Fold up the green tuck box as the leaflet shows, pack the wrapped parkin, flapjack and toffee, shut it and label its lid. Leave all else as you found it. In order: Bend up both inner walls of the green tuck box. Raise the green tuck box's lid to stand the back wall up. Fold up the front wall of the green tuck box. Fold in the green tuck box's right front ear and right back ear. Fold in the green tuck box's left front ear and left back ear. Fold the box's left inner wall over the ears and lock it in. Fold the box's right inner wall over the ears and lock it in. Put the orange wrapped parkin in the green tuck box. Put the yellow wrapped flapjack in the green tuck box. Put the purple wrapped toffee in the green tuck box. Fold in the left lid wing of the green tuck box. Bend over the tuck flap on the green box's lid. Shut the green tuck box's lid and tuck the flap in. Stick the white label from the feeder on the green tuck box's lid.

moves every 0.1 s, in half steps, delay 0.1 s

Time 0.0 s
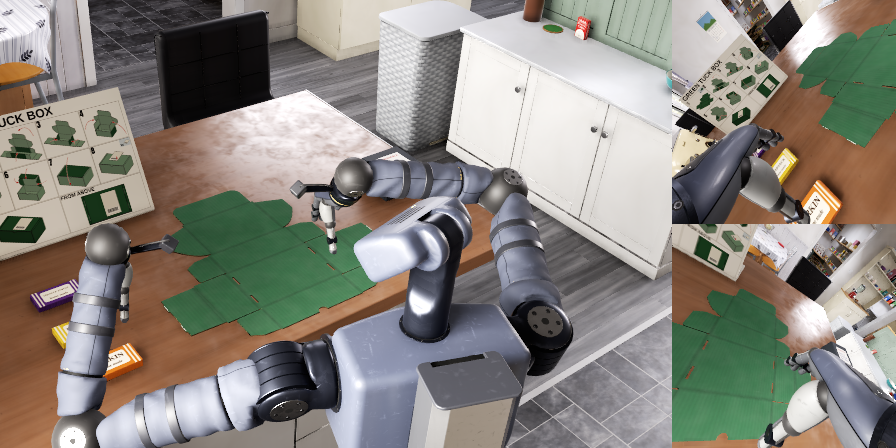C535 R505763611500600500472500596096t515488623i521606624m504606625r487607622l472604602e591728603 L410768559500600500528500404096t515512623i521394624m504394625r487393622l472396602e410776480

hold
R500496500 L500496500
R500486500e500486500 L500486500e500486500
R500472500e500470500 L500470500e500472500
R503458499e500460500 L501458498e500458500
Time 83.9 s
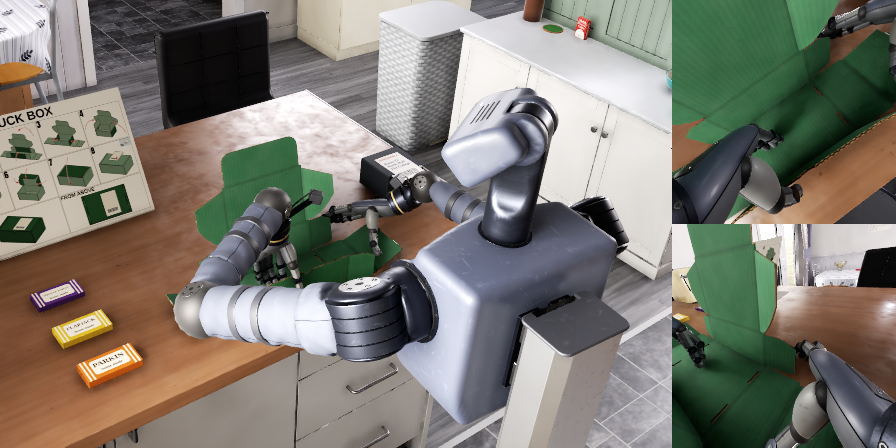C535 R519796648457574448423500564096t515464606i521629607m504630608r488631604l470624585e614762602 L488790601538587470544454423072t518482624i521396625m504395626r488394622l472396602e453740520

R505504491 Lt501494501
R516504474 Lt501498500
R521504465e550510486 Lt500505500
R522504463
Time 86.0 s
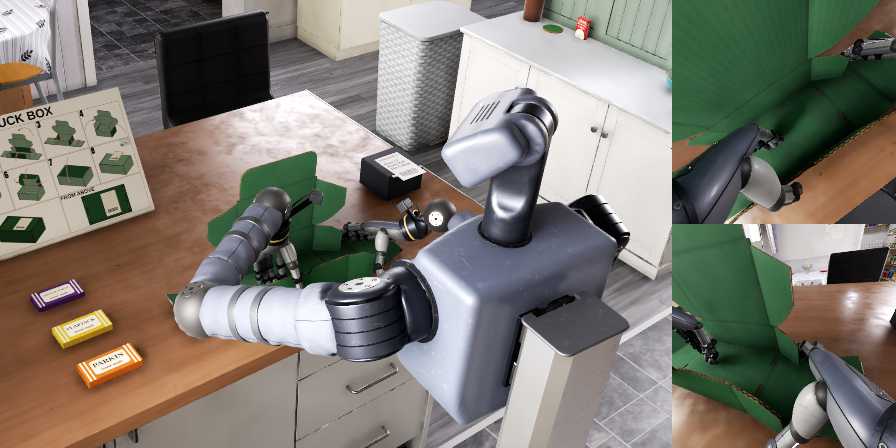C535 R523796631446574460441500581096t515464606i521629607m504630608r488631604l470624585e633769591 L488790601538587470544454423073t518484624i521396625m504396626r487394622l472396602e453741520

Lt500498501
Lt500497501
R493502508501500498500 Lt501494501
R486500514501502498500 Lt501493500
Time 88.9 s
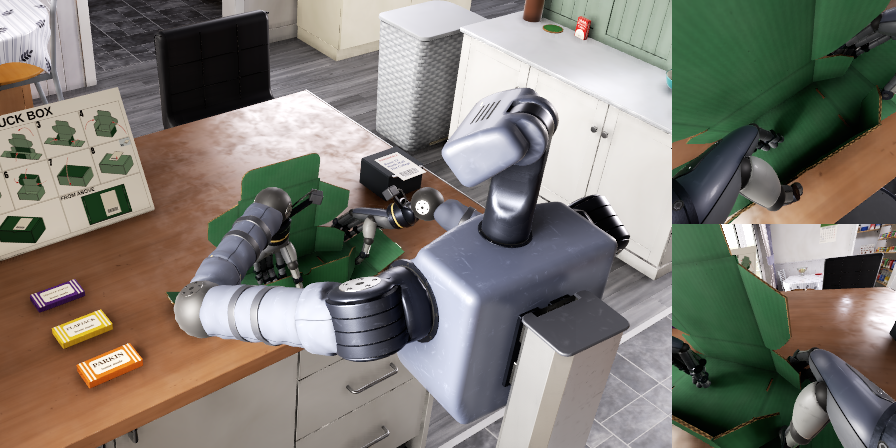C535 R516792637444574463444499583072t494506618i521596624m504590626r488587622l472594607e625768595 L488790601538587470544454423071t519482625i521396625m504397626r488395622l472396602e453741520

R483508488500498494500t499506498m500503499r500505500 Lt500499499
R471506479503498491500t498509498m501506499
R463506474504498489500t498510497m501507499
R459506472504498489500t500506497m502503499
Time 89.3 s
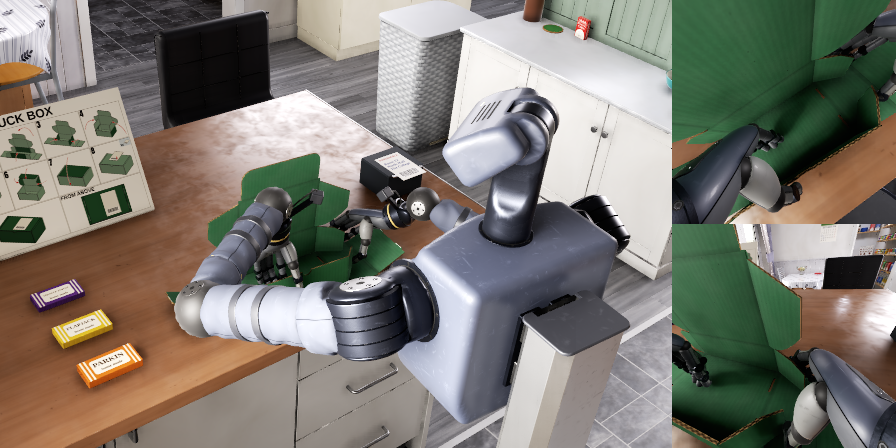C535 R513792635448578466445499583069t491514616i519600623m504597624r488592622l472594608e622768595 L489790601538588470544454423071t519482624i521396625m503397626r487395622l472396602e453740520

R458506470504496489500t501501498m501497501
R459508468503496491500t501497499i503491502m501490501
R457508465503494491500
R457508467503494491500t501500500 Lt501499501
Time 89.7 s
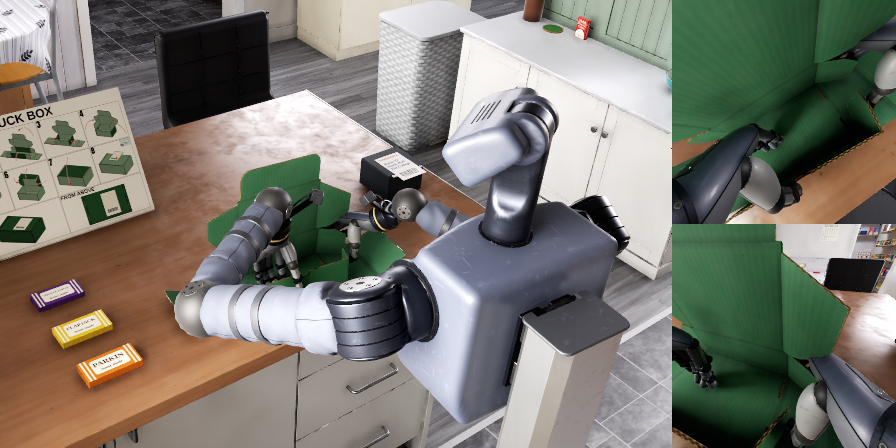C535 R507793632453583470445499584070t489513613i520600623m503598624r488593622l472594608e616769595 L488790601538588470545455423074t518484624i521396625m503396626r486393622l472396602e453740520

R453508466503494491500t503502500i501492501 Lt501496502
R455508466503496491500t503501500i501492501 Lt502492501
R465508472 Lt503486500
R478508479 Lt505479498
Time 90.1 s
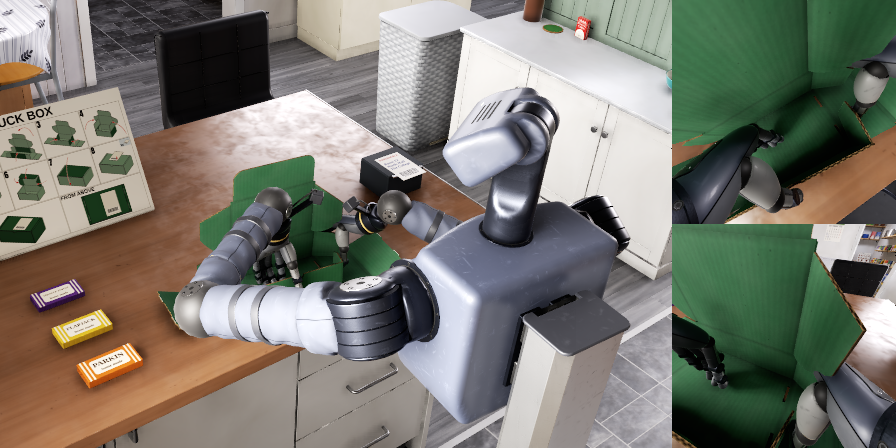C535 R502793628458586473445499583069t488513612i521597623m504597625r487593622l472594608e610770594 L488790601537588471545455423075t519485626i521396625m502393625r486388620l472396602e453740520

Rt503501501r501498500 Lt504479496
hold
hold
R485508488499496497500 Lt501503500
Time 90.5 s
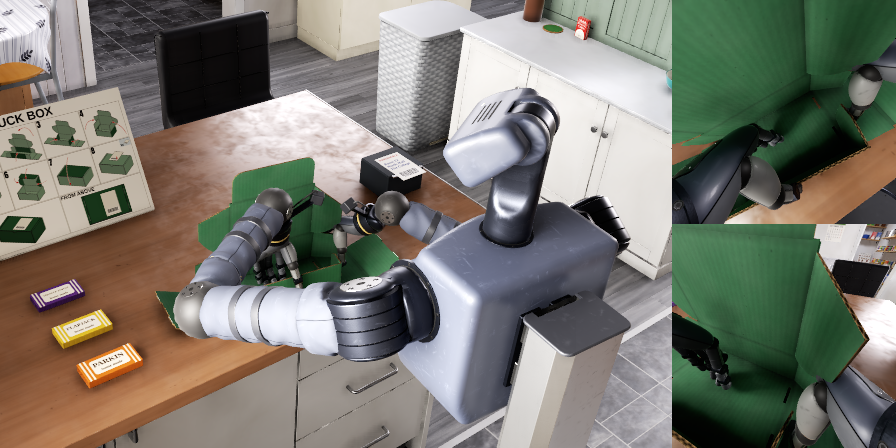C535 R502793628458586473445499583069t488514612i521597623m504597625r487593621l472594608e609770594 L488790601537588471545456422071t519480625i521396625m503392625r486387620l472396602e453741520

Lt501504500
hold
hold
Lt501498499
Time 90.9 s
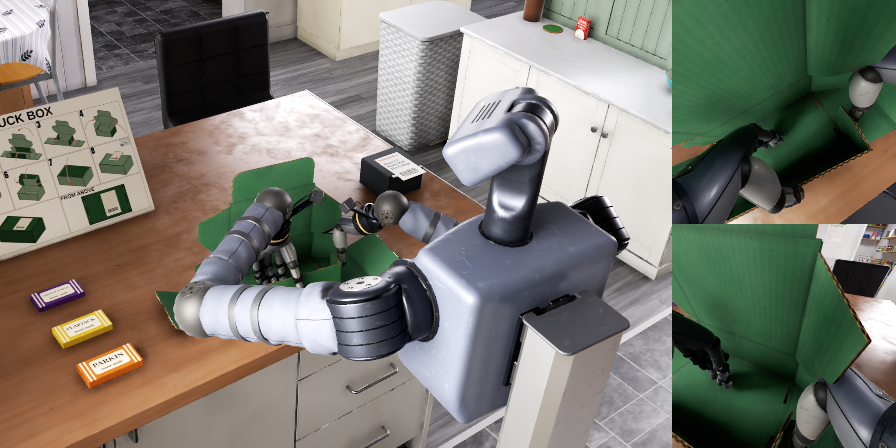C535 R501793628458587473445499583068t489513613i521597623m504596625r488593621l472594608e609770594 L488790601537588471545456422078t519487625i521396625m504393625r485389620l472396602e453740520

hold
hold
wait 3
R506506500496496505500
R525504513492496510500
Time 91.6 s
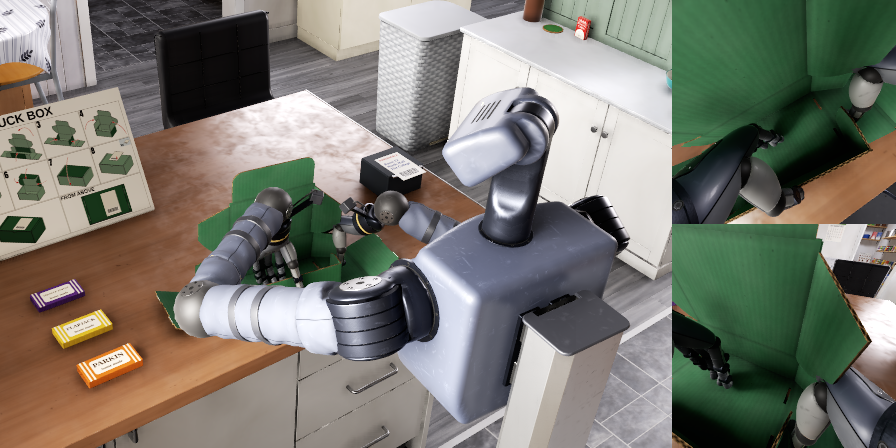C535 R502793628457586472444499583067t490514613i521597623m505596625r488593621l472594608e611770594 L488790601537588471545456422078t519488624i521396625m504393625r485389621l472396602e453740520

R540502525490498511500t501503499r500499500
R547500534490498511500
R548502537489500513500r499501500
R550496539491500514500i500496500m500498500 L503524499
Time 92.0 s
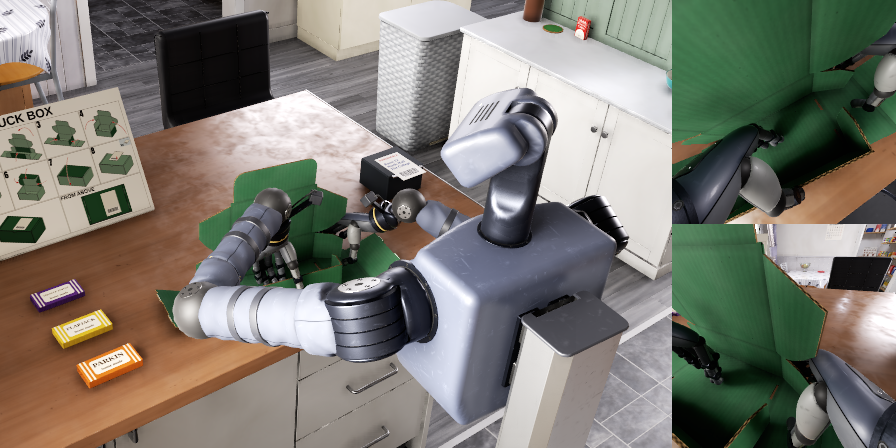C535 R511792633450579465443500582059t491516612i522593624m505589625r488592622l472594608e620769595 L488790601537588471544455422079t519488624i521396625m505393625r486389620l472396602e453740520

R551474536495500509500i499497500
R550450533m500499500
R549428529501500496500 L501524498
R546420525503500492500e538456531
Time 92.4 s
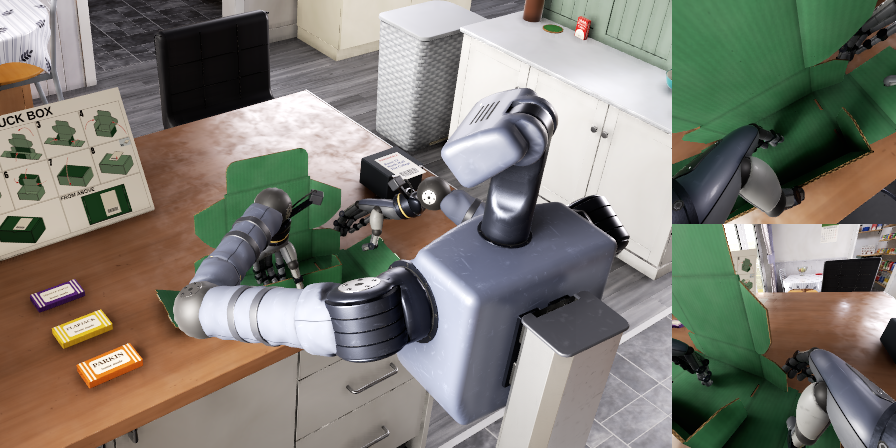C535 R522782639447577464443499582057t491516612i521590624m505588625r487593622l472594608e630764598 L488790601538588471544455422079t519488624i521396625m505393625r486389620l472396602e453740520

R528446517503500492500
hold
hold
hold
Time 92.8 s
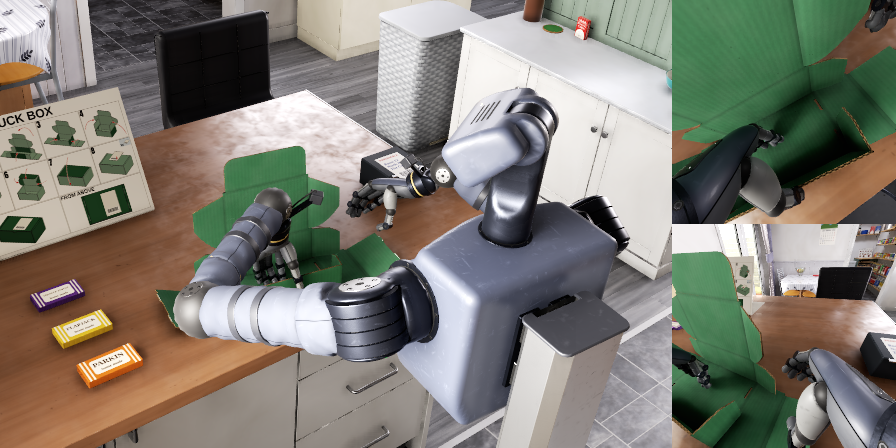C535 R526775640449579465443500582057t491517612i521590624m505588625r487593622l472594608e633760601 L488790601538588471544455422079t519488624i521396625m505393625r486389620l472396602e453740520

hold
R498504506
Lt500503500i500499500m500501500r500501500
Lt500504500m500500501r500501500
Lt500504500m500499500r500499500
Lm500498500r500499500
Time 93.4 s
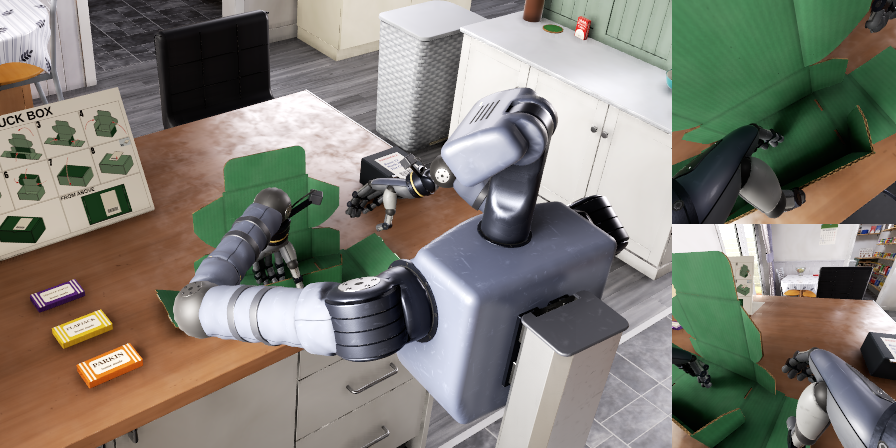C535 R526775641449579465443500582057t491517612i521590624m505588625r487593622l472594608e633760601 L488790602538588471544455422082t519492624i521395624m505396626r486391621l472396602e453740520

hold
Lt500498499i500501500
hold
hold
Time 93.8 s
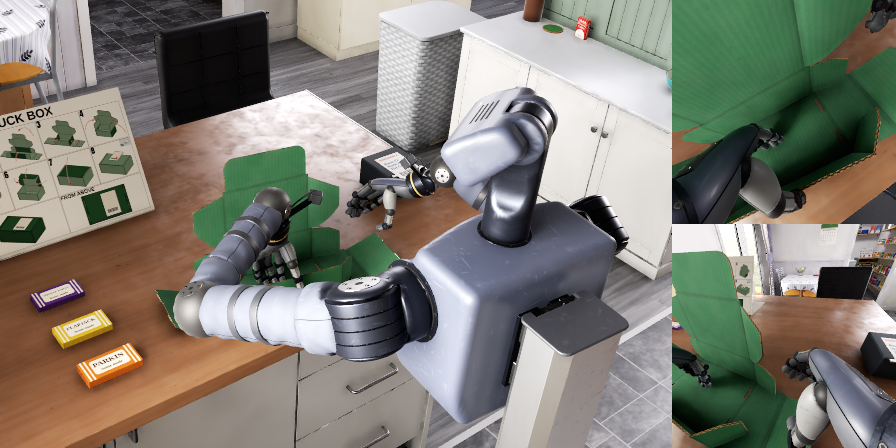C535 R526775641449579465443500582057t491517612i521590624m505588625r487593622l472594608e633760601 L488790602538588471544455422081t519491623i521396625m505395625r486391620l472396602e453740520

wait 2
Lt500504500m500501500r500501500
Lt500506501m500501500r500501500
Lt500508501m500499500r500500501
Lt500502500m500499500r500499500
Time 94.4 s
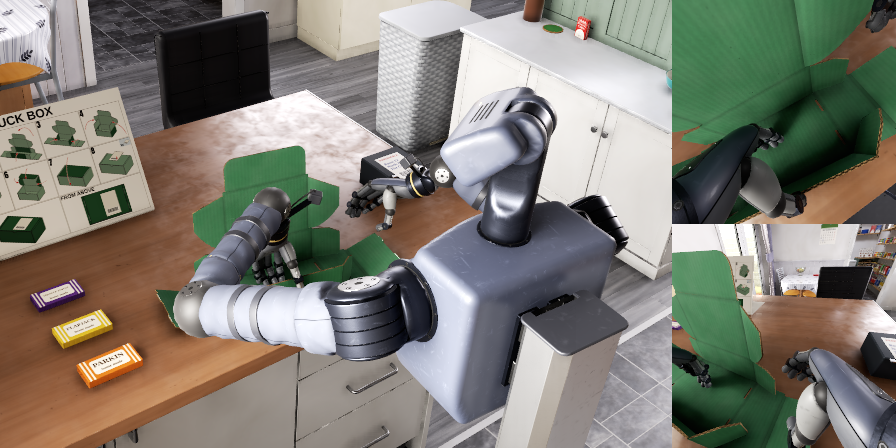C535 R526775641449579465443500582057t491517612i521590624m505588625r487593622l472594608e633760601 L488790602538588471544455422086t519497624i521396624m505396625r486392620l472396602e453740520

Lt500497500
Lr500499500
Lt500494499
Lt501492499
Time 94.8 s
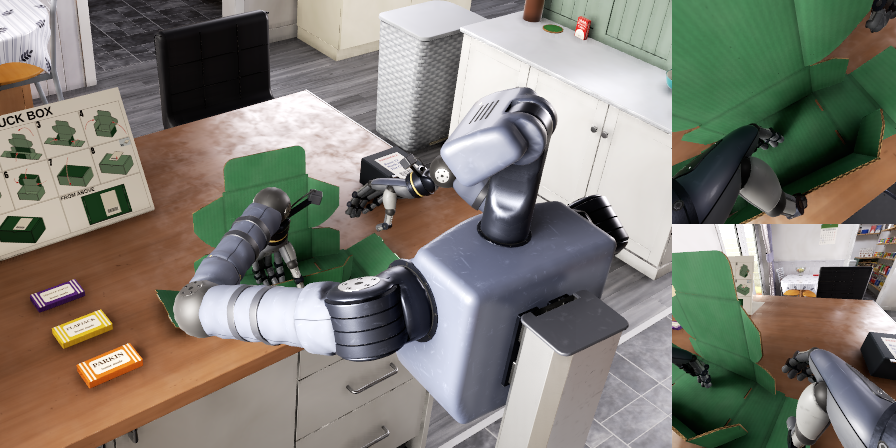C535 R526775641449579465443500582057t491517612i521590624m505588625r487593622l472594608e633760601 L488790602538588470544455422084t519495623i521396624m505396625r486391620l472396602e453740520

hold
hold
hold
hold
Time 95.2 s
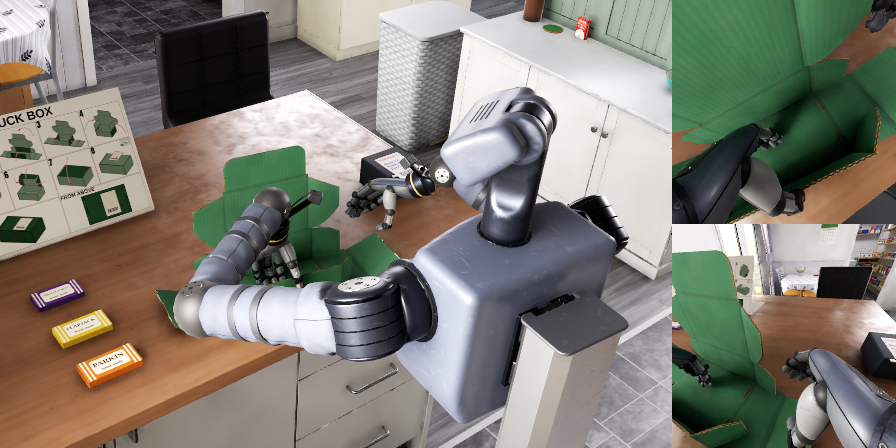C535 R526775641449579465443500582057t491517612i521590624m505588625r487593622l472594608e633760601 L488790602538588470544455422079t520490623i521396624m505396625r486391620l472396602e453740520

R497510501499502502500t504495506i500508502m499518500r500512500l500509496
R497518497499502504500t521472509i500523496m499526496r500519496l500515491
R498522495497502503500t522461504i500530489m499526492r500525491l499524484
R497522497497504501500t519460493i500527485m499524486r500527484l498522482
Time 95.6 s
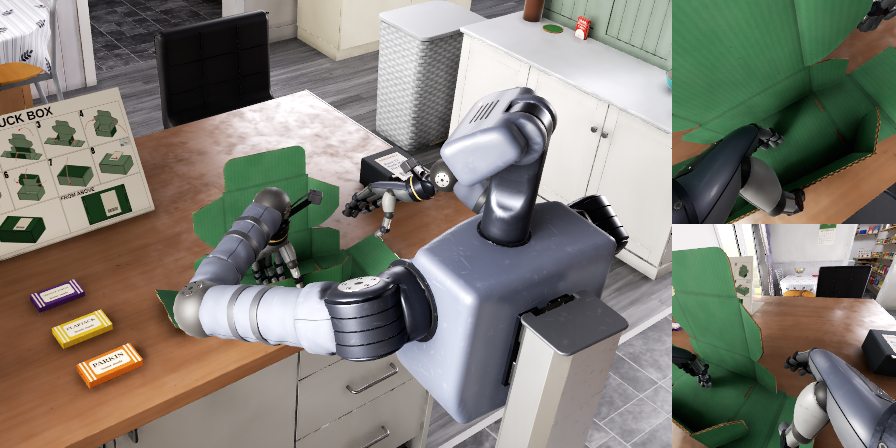C535 R526778640448578465444500583096t507492621i521611621m504611622r487611618l472607601e633761599 L488790602538588470544455422079t520490623i521396624m505396625r486391620l472396602e453740520

R497522497497504501500t507472487i500517488m500515489
R497524497499504504500i500510491m500513490r500511491
R497522497499504504500t501494493l499504495
R497522497497504503500l499504495
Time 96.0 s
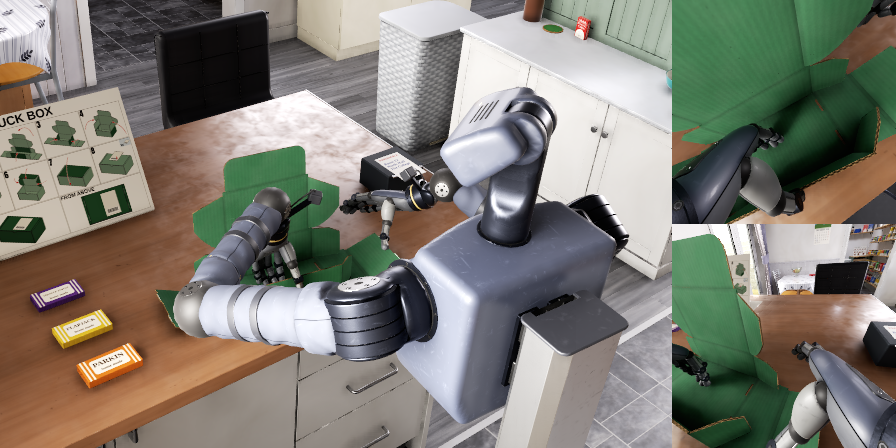C535 R526782638445576466447500585096t514465608i521629607m504629609r487630605l471621589e634764596 L488790602538588470544455422079t520490623i521396624m505396625r486391620l472396602e453740520

R497522497t501499498
R497524497499504502500
R492526493499504502500l499503496
R485528488497504501500
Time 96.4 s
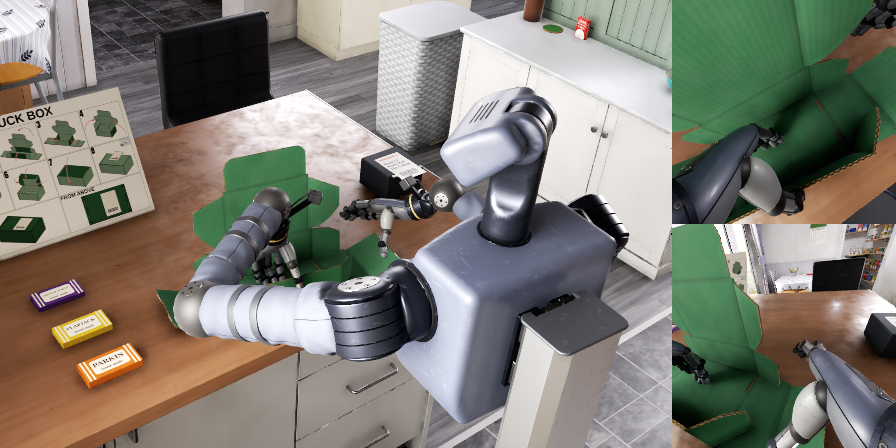C535 R525786637443575467449499586096t515464606i521629607m504631608r487631604l470623586e634766594 L488790602538588470544455422079t520490623i521396624m505396625r486391620l472396602e453740520

R478534484497504501500
R471538479500504500500
R470532478500504500500
R470522476500504500500
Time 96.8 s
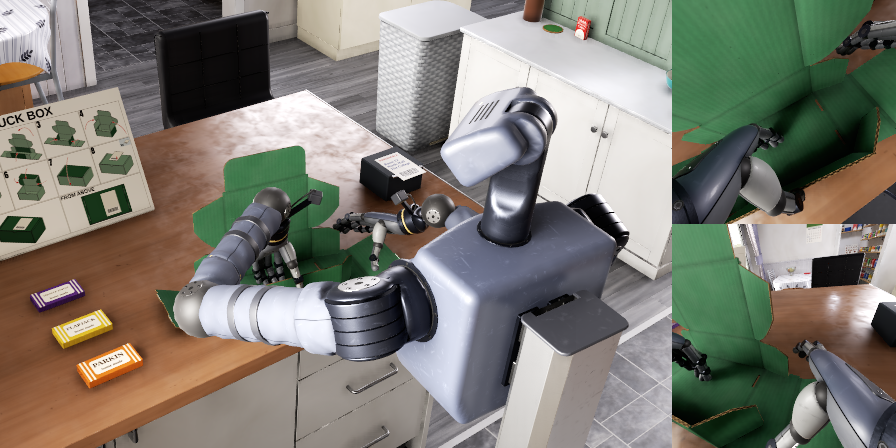C535 R520793632441574468452500588096t515464606i521629607m504631608r487631604l470623586e630771590 L488790602538588470544455422079t520490623i521396624m505396625r486391620l472396602e453740520

R473508480500504500500
R476496483500504500500
R486496491
hold
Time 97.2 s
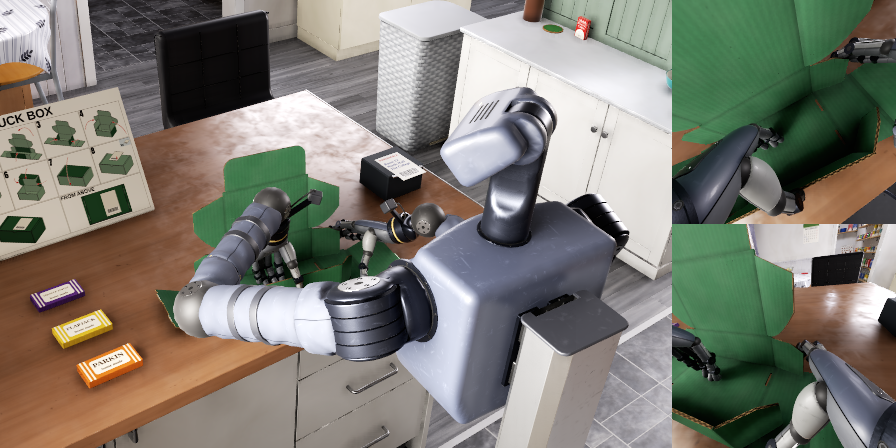C535 R515793628440574470454499589096t515464606i521630606m504631608r487631604l470623586e627773587 L488790602538588470544455422079t520490623i521396624m505396625r486391620l472396602e453740520

hold
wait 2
R497500501
hold
hold
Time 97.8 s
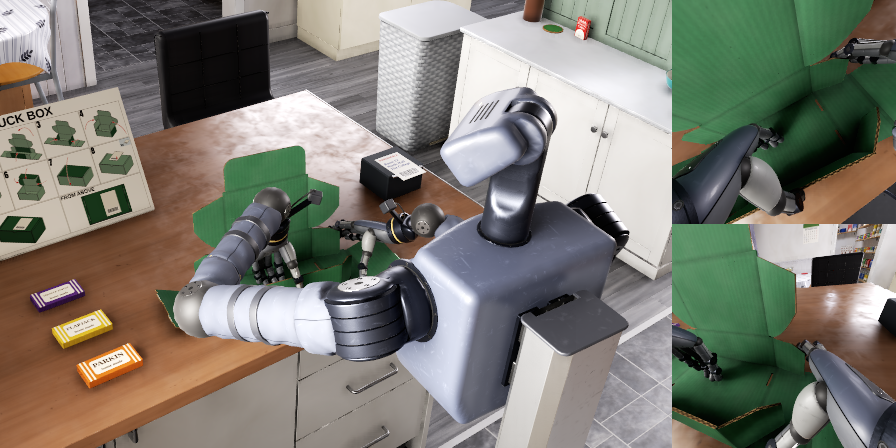C535 R515793628440574470454499589096t515464606i521630606m504631608r487631604l470623586e627773587 L488790602538588470544455422079t520490623i521396624m505396625r486391620l472396602e453740520

R499502502
hold
Rt493503504i502494507m500495508r498495507l494498502
Rt486515511r499495507l498489511
Rt487524514i502494506m500488507r499483509l501490510
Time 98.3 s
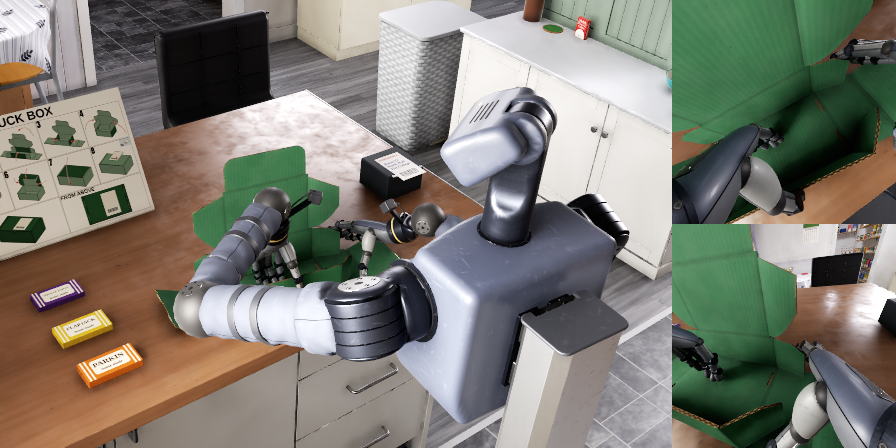C535 R515793628440574470454499589096t508468611i522626611m504628614r486628609l467618591e627773587 L488790602538588470544455422079t520490623i521396624m505396625r486391620l472396602e453740520

Rt490524510i501496504m500483506r501482508l502490509
Rt497523507i500493506m500483506r501482507l502489507
Rt500518503i499487507m500487505r501484505l501490506
Rt501510501i499483507m500487504r501484504l501493505
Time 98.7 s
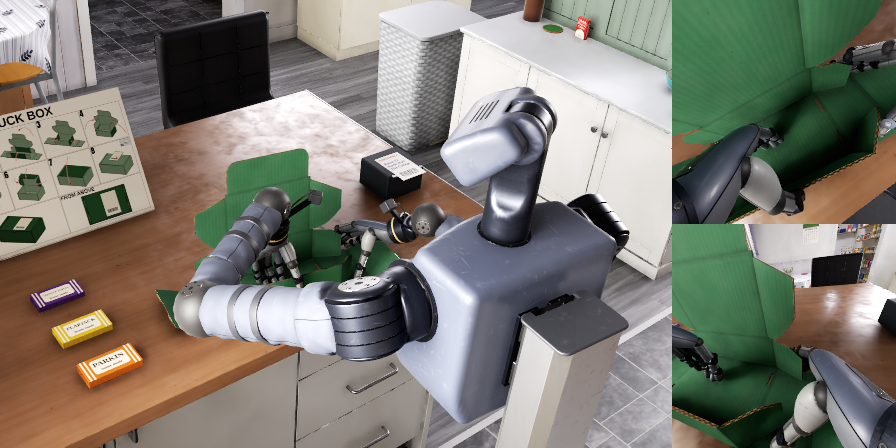C535 R516793628440574470454499589096t500497623i522618618m504608621r487606618l470603603e627773587 L488790602538588470544455422079t520490623i521396624m505396625r486391620l472396602e453740520

Rm500487504r501486503l501494503
Ri500492502m500487503l502494503
Rt501502500i500493502m500486502l502494503
Rt501504500m499485501l502494503
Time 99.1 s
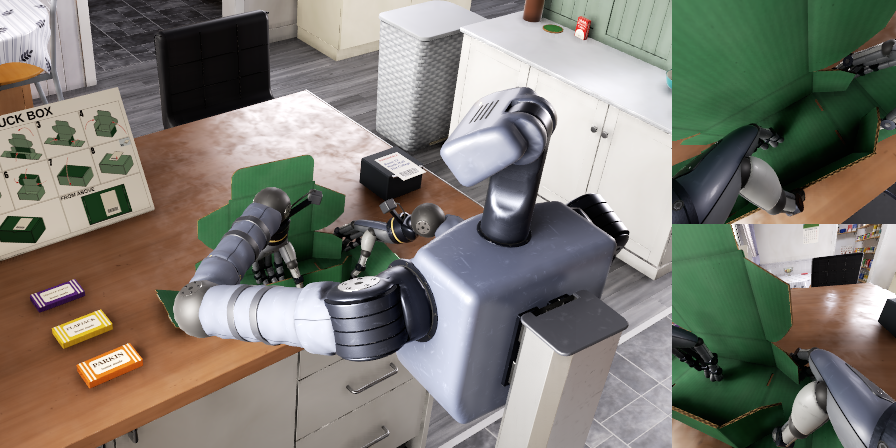C535 R515793628440574470454499589083t500502622i522604622m504596625r488592621l472596606e627773587 L488790602538588470544455422079t520490623i521396624m505396625r486391620l472396602e453740520

Rm499484500r500499500l501496502
Rm500485500l500498501
Rm501491500
Rm501500500
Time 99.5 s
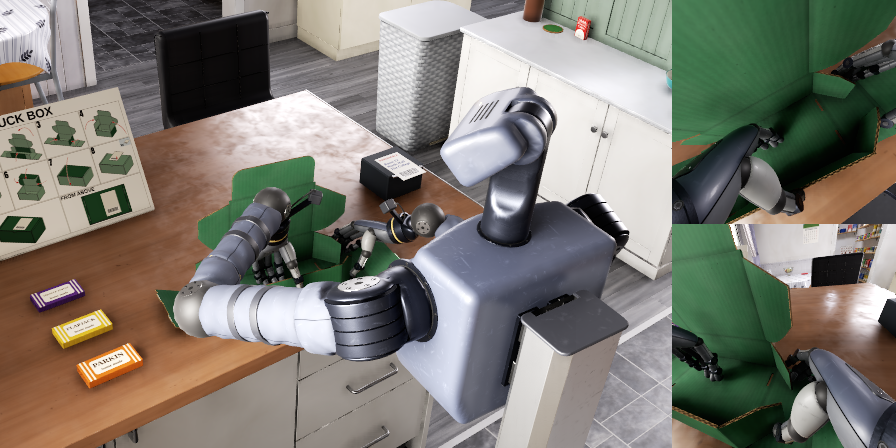C535 R515793628440574470454499589070t501506622i522601623m504581626r488591621l472593608e627773587 L488790602538588470544455422079t520490623i521396624m505396625r486391620l472396602e453740520

Rm502511500
Rm502515499
Rm502516499
Rm501515497
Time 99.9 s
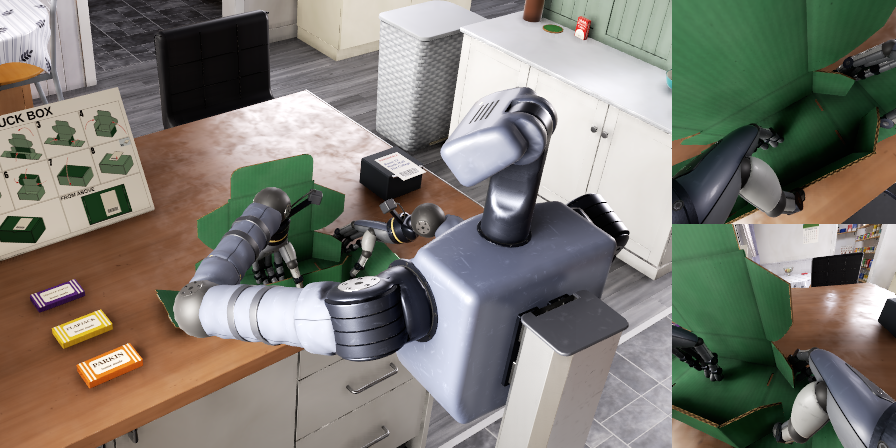C535 R516793628440574470454499589078t501506622i522602623m506595625r488591621l472593608e627773587 L488790602538588470544455422079t520490623i521396624m505396625r486391620l472396602e453740520

Ri500498500m499505499
Rm498494501
Rt501503500i499492503m498497501r500496500l500497501
Ri499483502m499486501r500495500
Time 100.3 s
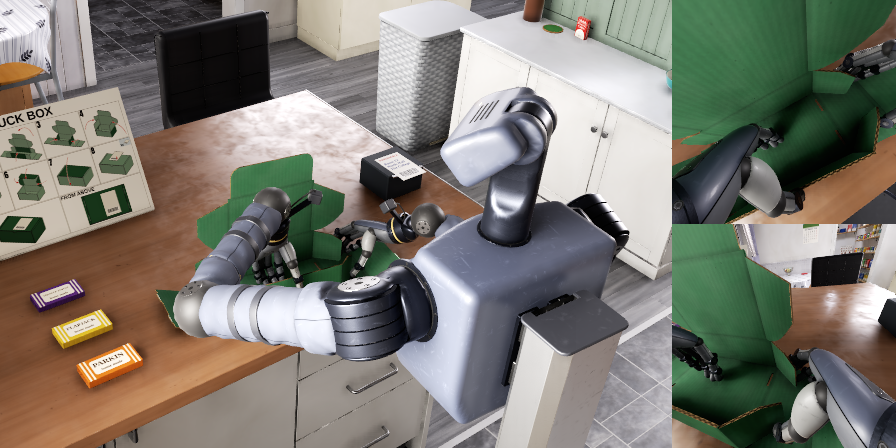C535 R515793628440574470454499589078t501506622i521601623m504597625r488590621l472592608e627773587 L488790602538588470544455422079t520490623i521396624m505396625r486391620l472396602e453740520

Ri500482502l500497501
Rt502502501l500498500
Rt506503501
Rt509505502
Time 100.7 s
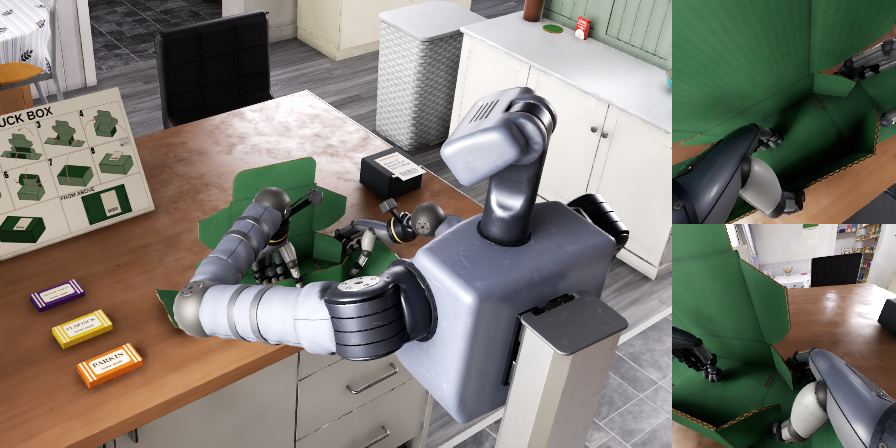C535 R516793628440574470454499589068t503507623i521593625m504586625r488587621l472588609e627773587 L488790602537588470544455422079t520490623i521396624m505396625r486392620l472396602e453740520

Rt512506502
Rt510506501
Rt508505500
hold
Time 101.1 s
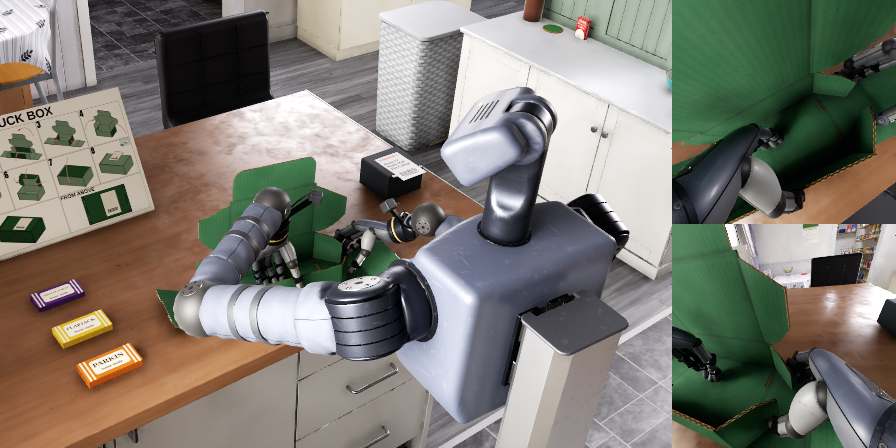C535 R516793628440574470454499589063t512511624i521592625m504586625r488587621l472588609e627773587 L488790602537588470544455422079t520490623i521396624m505396625r486392620l472396602e453740520

hold
hold
R484502492501500496500
R469502485503500491500
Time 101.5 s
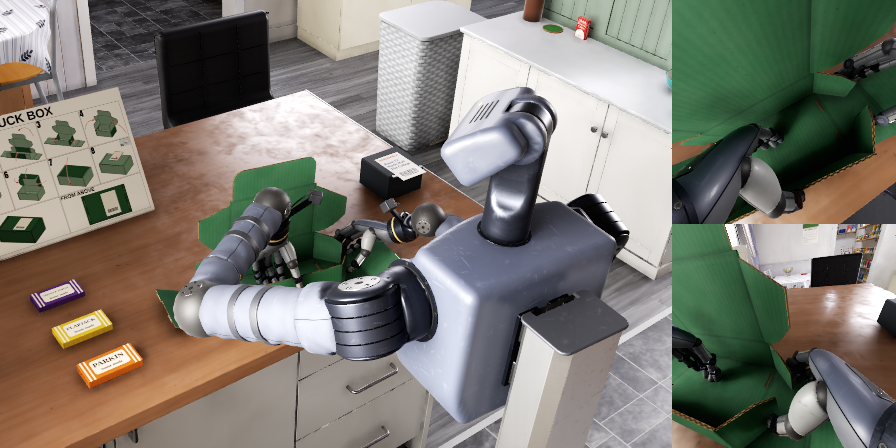C535 R515793628441575470455499589062t513512624i521591625m504586625r488587621l472588609e626774587 L488790602537588470544455422079t519490623i521396624m505396625r486391620l472396602e453740520

R463500480504500489500
R461500479503500491500
R460502481503498491500
R462502482503498491500t502491501
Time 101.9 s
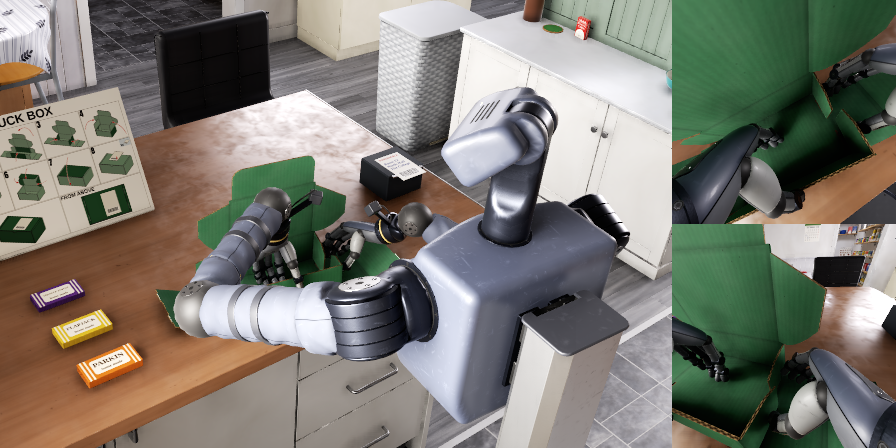C535 R509793624447580473454500589055t513515624i521584625m504586625r488587621l472588609e619775587 L488790602537588470544455422079t519490623i521396624m505395625r486391620l472396602e453740520

R474502489t502483500
R487504495501500498500t502478499
Rt503480498
R496502501t504487499
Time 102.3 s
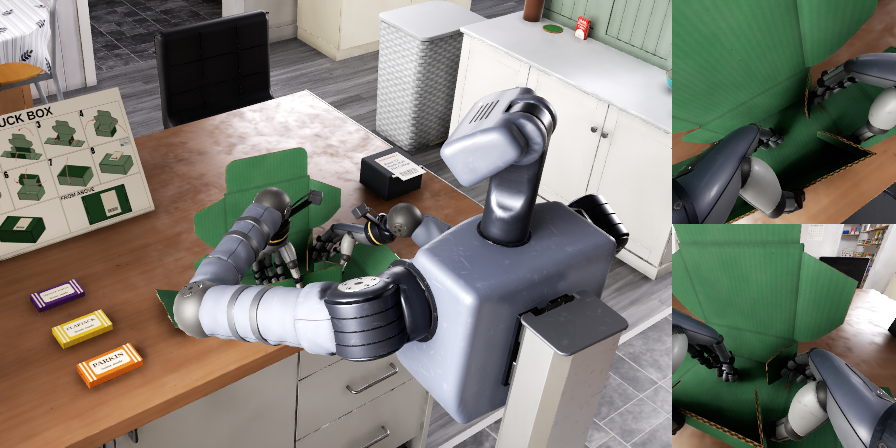C535 R506793623449582474454500589071t513499624i521582625m504586625r488587621l472588609e616775587 L488790602537588470544455422079t520490623i521396624m505396625r486391620l472396602e453740520

Rt504496500
hold
hold
hold
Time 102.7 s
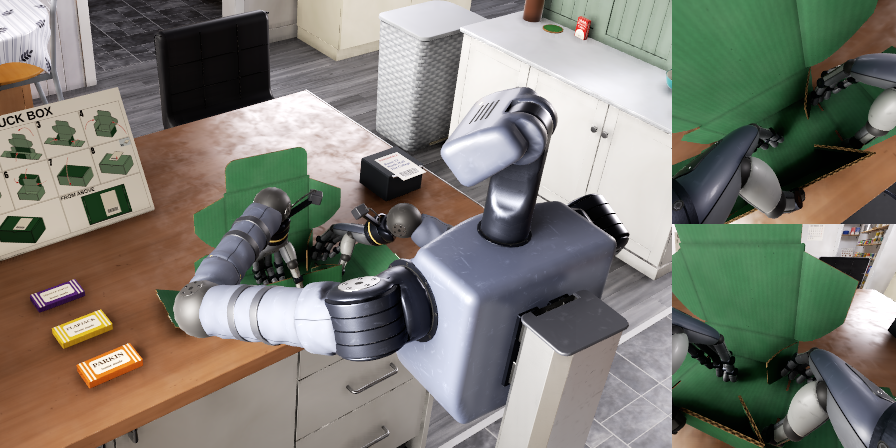C535 R506793623449582474454500589073t514496624i521582625m504586625r488587621l472588609e615775587 L488790602537588470544455422078t520489623i521396624m505396625r486391620l472396602e453740520

R485502499501500498500
R476504496501500496500
R471504492501500496500
R471504492501500496500
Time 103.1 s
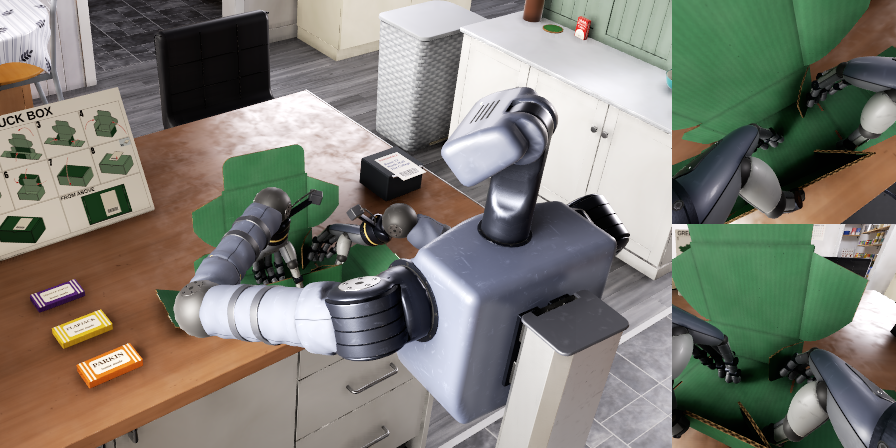C535 R503793622450583475454499589073t515496624i521582625m504586625r488587621l472588609e612775587 L488790602537588470544455422078t520489623i521396624m505396625r486391620l472396602e453740520

R470504493502500494500
R474506495
R482504498t502497500
Rm501500501
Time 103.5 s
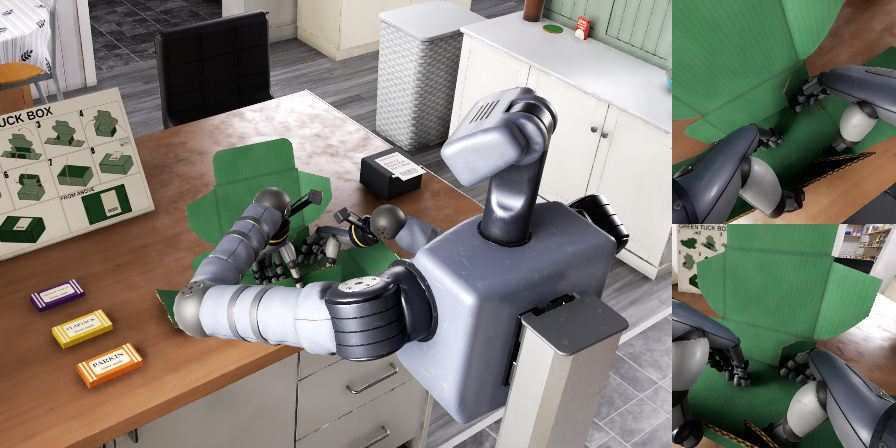C535 R498794620453585476454500589073t516495624i521583625m503585625r488587621l472588609e607775587 L488790602538588470544455422078t520489623i521396624m505396625r486391620l472396602e453740520

R497502503t502497499m502500501
Rt502497499m502501501
Rt502496499
hold
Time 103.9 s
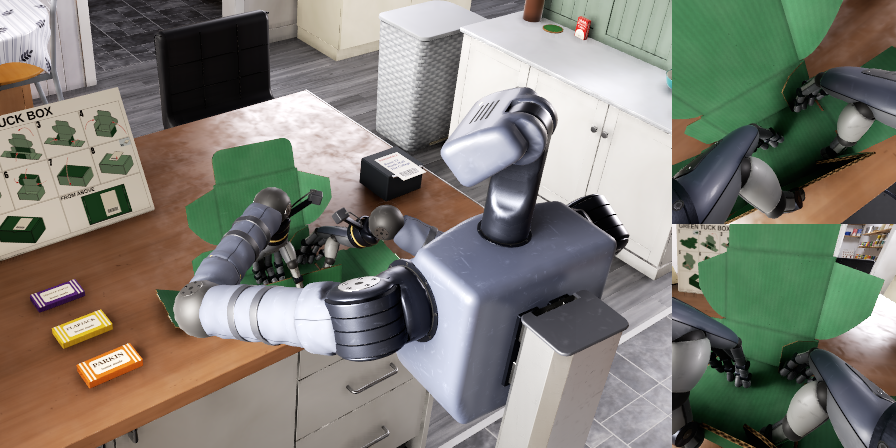C535 R498794620452585476454499589075t518493624i521583625m505585626r488587621l472588609e607775587 L488790602538588470544455422078t520489623i521396624m505396625r486391620l472396602e453740520

hold
hold
hold
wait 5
R517500511497500503500
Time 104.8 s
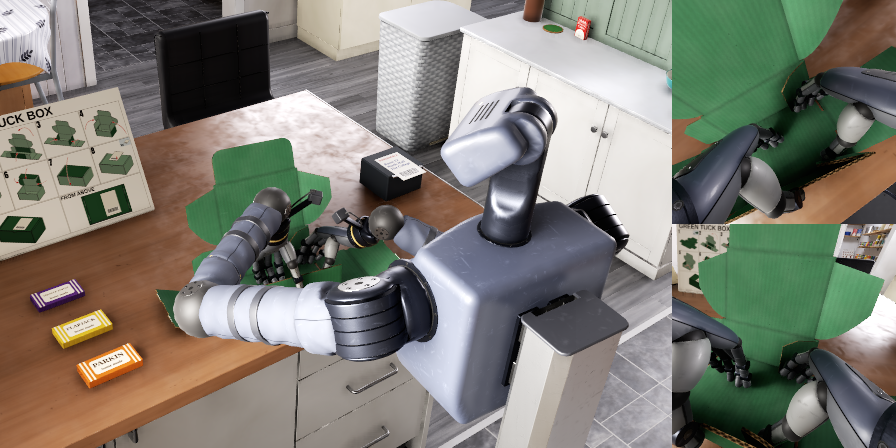C535 R498794620452585476454499589077t518492623i521583625m505585626r488587621l472588609e607775587 L488790602538588470544455422078t520489623i521396624m505396625r486391620l472396602e453740520

R538498518495500507500
R551498525495500509500
R551498525494500511500m498500499e557494506
R550500527493500512500t501497499
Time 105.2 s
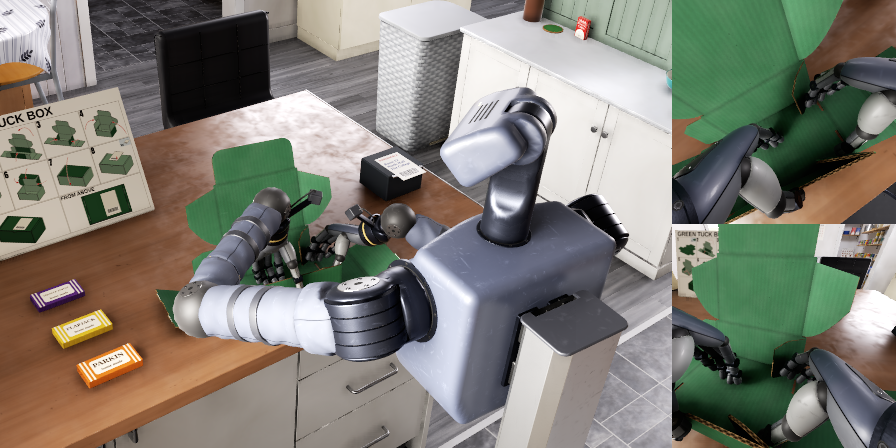C535 R506793623448581473454500589077t519492624i521582625m505586626r488587621l472588609e617775587 L488790602538588470544455422078t520489623i521396624m505396625r486391620l472396602e453740520

R550494527493500512500t502497499
R552474526495500509500
R553450524
R553426519501500496500
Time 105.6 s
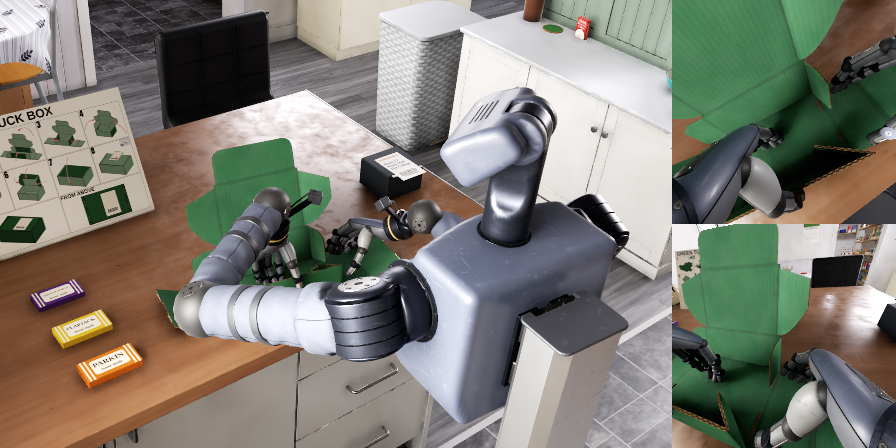C535 R517788628442576471454499589080t520489623i521583625m504586625r488587621l472588609e629771589 L488790602538588470544455422078t520489623i521396624m505396625r486391620l472396602e453740520

R548418515503500491500
R531446509
hold
R499502504
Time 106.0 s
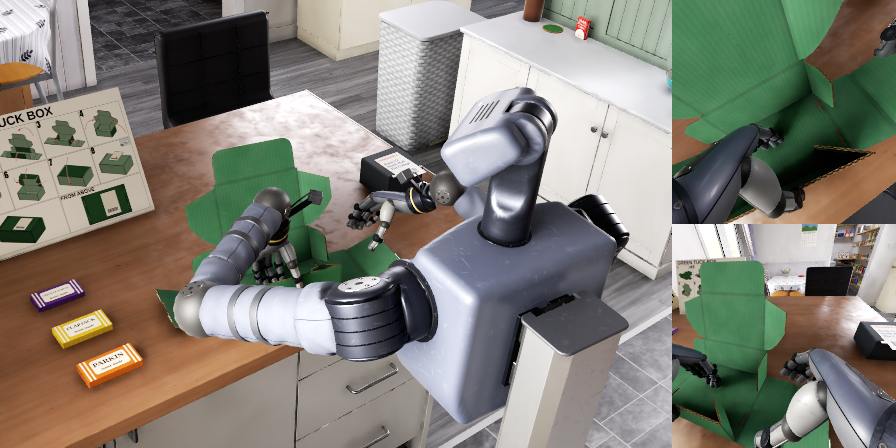C535 R526775630445579472455500589080t521489623i521583625m504586625r488587621l472588609e634766594 L488790602538588470544455422078t520489623i521396624m505396625r486391620l472396602e453740520

hold
hold
hold
R498498499501500496500t494500501i500519500m500519500r500517500l500513495
R497492497502500494500t494498500i500520500m500521500l500515494 L504520495t500501500m500501500
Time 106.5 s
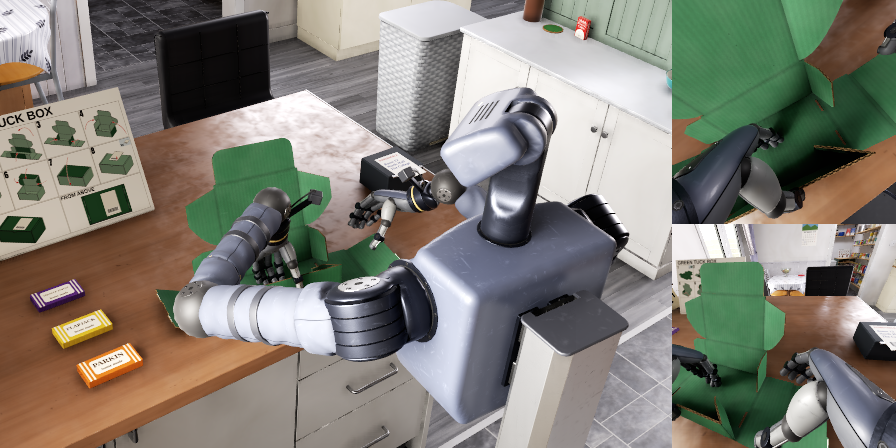C535 R526775630445579472454500589080t521489623i521583625m504586625r488587621l472588609e634766594 L488790602538588470544455422078t520489623i521396624m505396625r486391620l472396602e453740520

R497490497502500494500 Lt500502500i500498500m500498500r500498499l500498499
R497490497502500494500i500508498r500507500l500505497 L504518495t500503500i500497499m500497500r500497498l500497498
R498488495502500494500l500503499 Lt500504500i500496499m500495499r500495497l500496497
R499490496503500492500 L504516495t499512500i500494497m500490496r501493496l501495496
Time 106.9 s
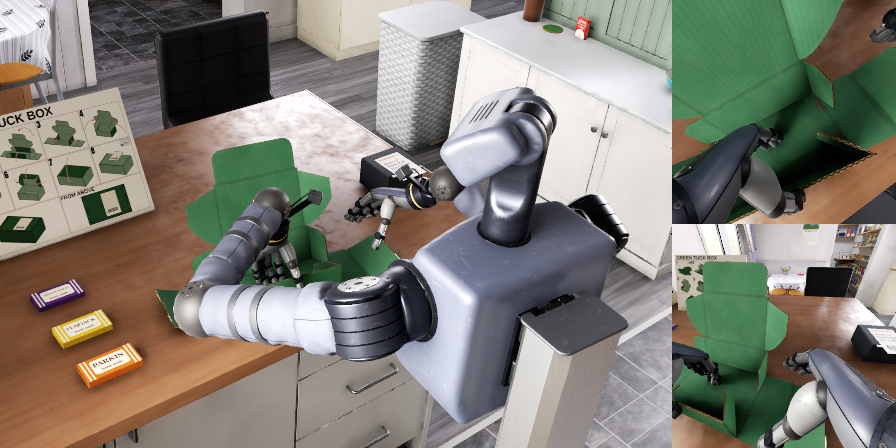C535 R526772629449582474454500589096t515487623i522604625m504606625r488605622l472603603e632765596 L488791602538588470544455423082t520492623i521394624m505396625r486391619l472394601e453740520

R499490496505500493500l500500501 L504514495t497527497i500488492m499484492r501480488l499486488
R498488495504500495500l500500501 L503508497t497527494i500483488m499473482r502479486l497482483
R496490494503500492500 L499488497t498525491i500484488m499473482r502479486l497485486
R496490492503500491500l500501500 L493462495t497521486i500488490m499478483r501484487
